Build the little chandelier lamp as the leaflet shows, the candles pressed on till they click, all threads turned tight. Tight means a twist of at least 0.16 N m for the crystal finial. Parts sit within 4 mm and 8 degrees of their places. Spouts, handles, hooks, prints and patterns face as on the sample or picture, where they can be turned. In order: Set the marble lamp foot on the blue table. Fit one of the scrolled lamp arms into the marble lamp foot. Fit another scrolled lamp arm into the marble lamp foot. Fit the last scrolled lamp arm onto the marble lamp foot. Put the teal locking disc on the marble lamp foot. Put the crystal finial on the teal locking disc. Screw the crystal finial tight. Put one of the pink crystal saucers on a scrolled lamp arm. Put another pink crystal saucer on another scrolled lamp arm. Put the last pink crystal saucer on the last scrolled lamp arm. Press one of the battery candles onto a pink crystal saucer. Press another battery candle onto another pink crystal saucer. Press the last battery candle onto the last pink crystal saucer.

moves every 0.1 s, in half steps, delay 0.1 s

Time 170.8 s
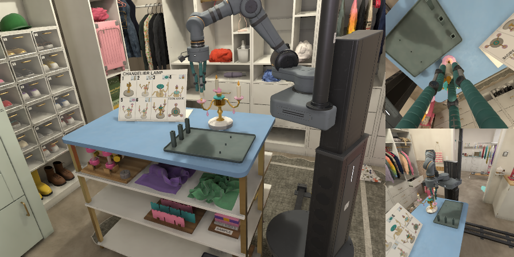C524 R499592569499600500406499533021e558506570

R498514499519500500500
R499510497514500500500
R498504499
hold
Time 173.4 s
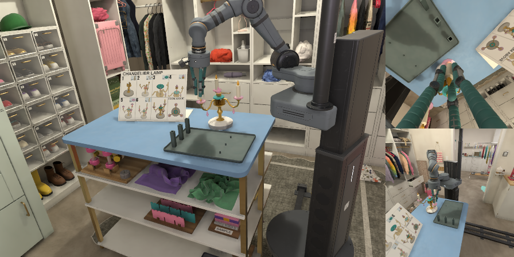C524 R497597568495600508406492533018e558507567

R494512501
hold
R494510501
R496508500
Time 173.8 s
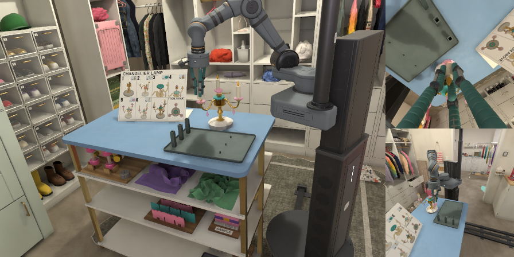C524 R497597569495599509406493533018e557507567

R496506500
R497504501
hold
R497502501
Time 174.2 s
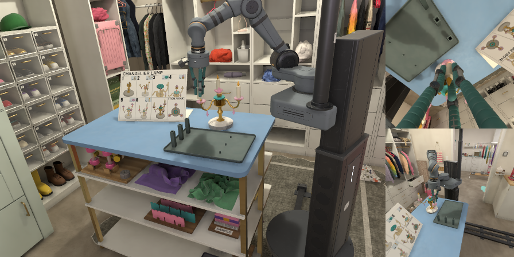C524 R497597569495599509406493533018e557506567

R498494499
R500480500
R502466501
R502460501
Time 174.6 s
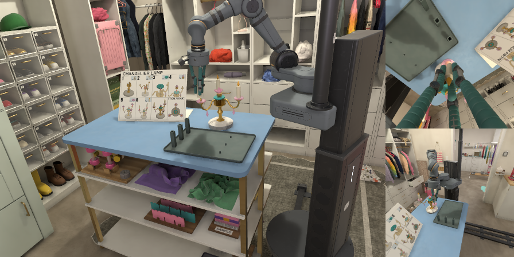C524 R497594569495599509406492533018e558506567

R502466501
R500478500
R501488498
hold
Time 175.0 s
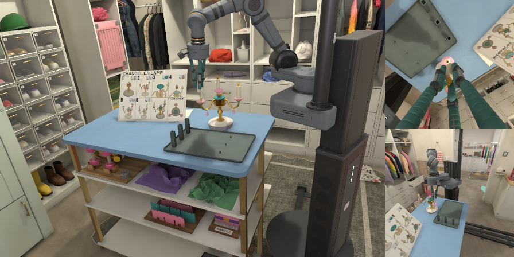C524 R498587569495599509406492533018e560504567

hold
R499500502
hold
hold
hold
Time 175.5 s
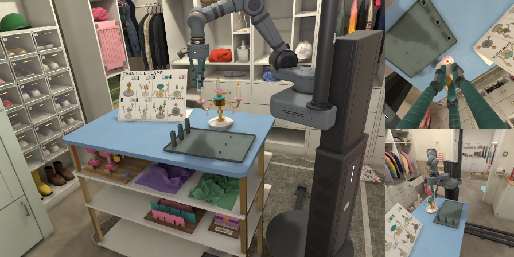C524 R498587569495599509406492533018e560504567

hold
R499500497
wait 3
R502504501
R502514504495500497500
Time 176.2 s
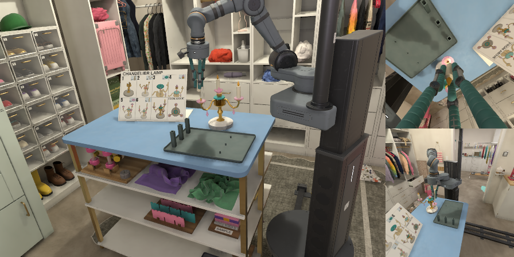C524 R498587568495599509406492533018e560504567

R504524505490500494500
R503528507488500493500
R503526507490500494500
R502514504
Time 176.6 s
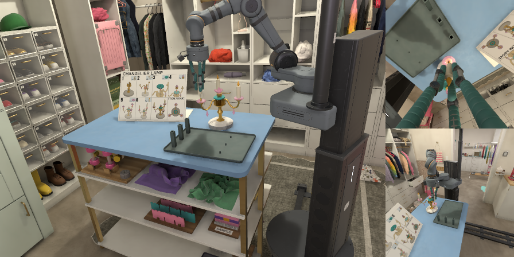C524 R498591569499600503406498533018e557506569

hold
R501500498
hold
hold
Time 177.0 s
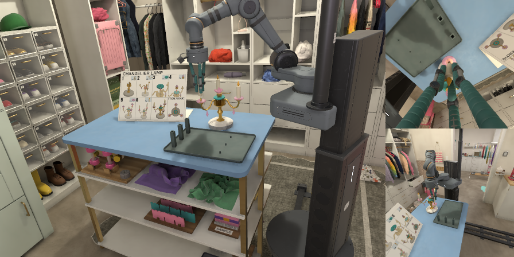C524 R499593570500600501406500533018e556506570

R500506500
R500512500499500497500
R500514500
R498514499
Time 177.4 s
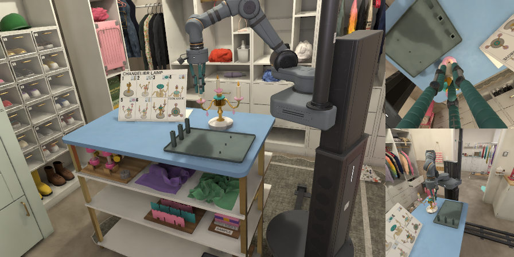C524 R499594570501600501406501533018e556507570

R498514499
R500514500
R500512500
R499516502
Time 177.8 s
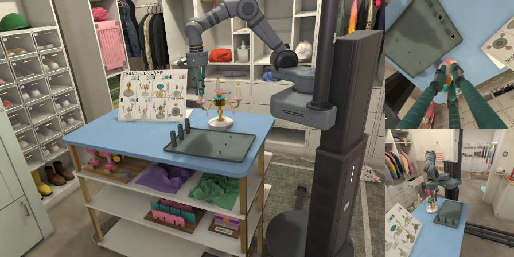C524 R498597569502600501406501533018e555508570

R499518502
R499522502
R499528502
R497532501
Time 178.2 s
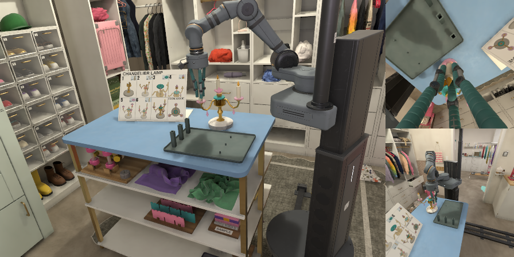C524 R498600569501600501406501533018e554509570

R499534502
hold
hold
R502514504
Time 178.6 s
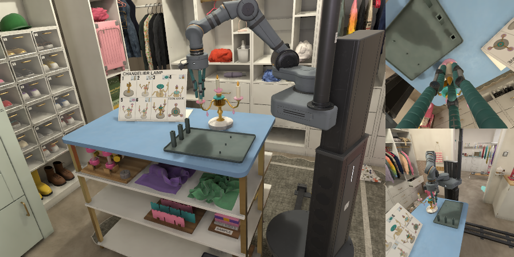C524 R498600569500600501406500533018e554509570

R502500504
R499496502
R499494502
hold
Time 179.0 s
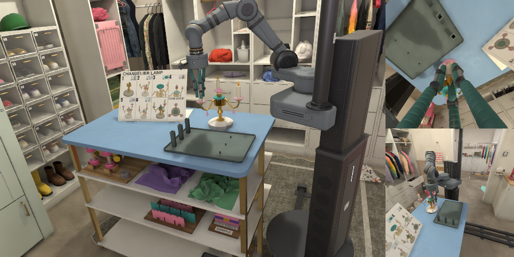C524 R498600569502600500406501533018e554509570

hold
R500496500502498501522
hold
R500498500501500498500
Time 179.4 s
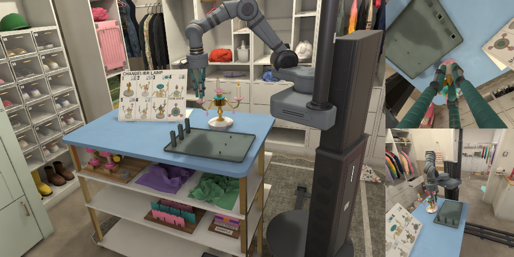C524 R498599570501600500405501533020e555508570

hold
hold
hold
R502498501
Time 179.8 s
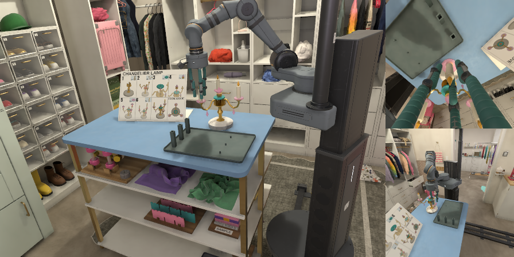C524 R498599570501600501405501533041e554508570

R500494500
R500484500
R500458500
R501432498
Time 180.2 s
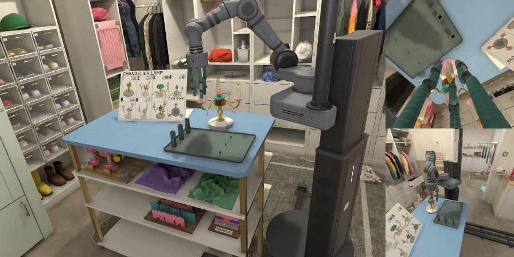C524 R498597570501600501406501533041e555508570

R505416496
R515416491
R543428477
R569448465
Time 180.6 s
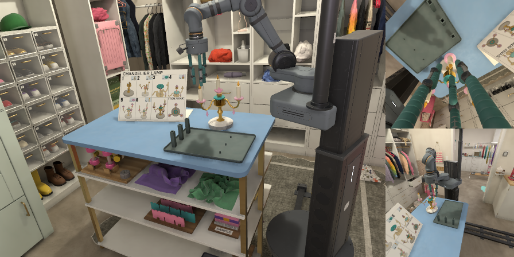C524 R500581569501600500405501533041e558504568

R569466468
R554480474
R528494485
hold
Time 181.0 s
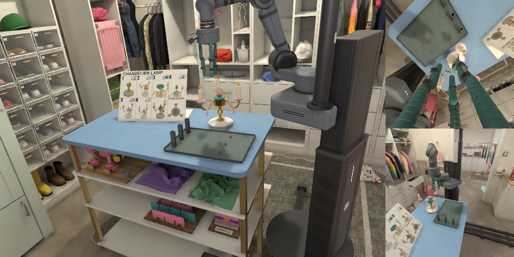C524 R513572563500600501405500533041e571498567

hold
hold
hold
hold
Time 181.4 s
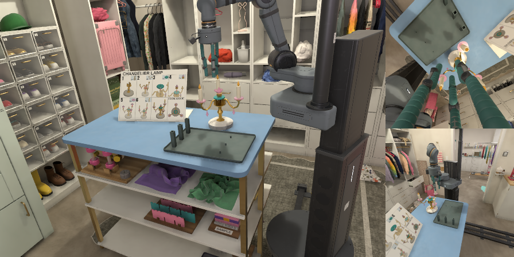C524 R514572562501600501405501533041e572498566

R500500500
hold
hold
hold
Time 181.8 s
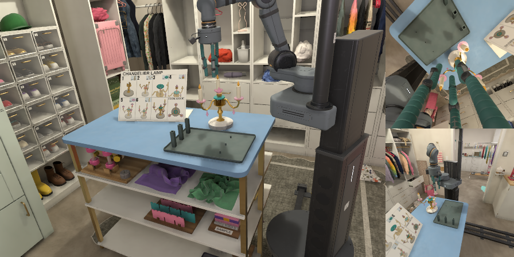C524 R514572562501600501405501533041e572498566

hold
hold
hold
hold
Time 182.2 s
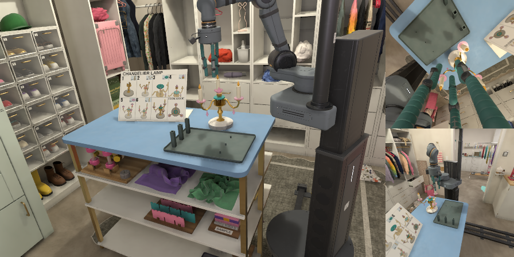C524 R514572562501600501405501533041e572498566

done
